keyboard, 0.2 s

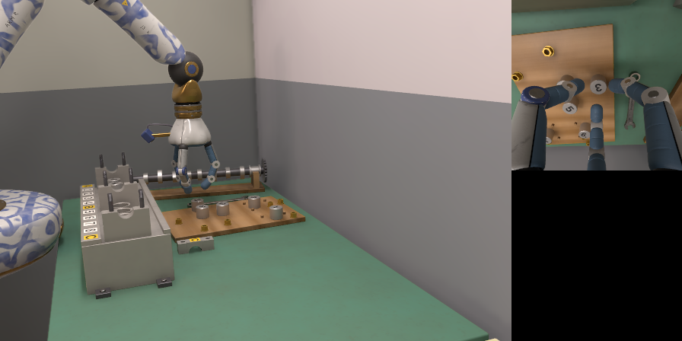R -153 280 1131, -1 100 -1, 25 1 97, 36, tips 0 -26 147, 23 13 147, -22 13 146. Base. Camera 353, -1 22 98, 100 4 0

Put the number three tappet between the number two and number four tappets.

> d7 f12 w3 x1
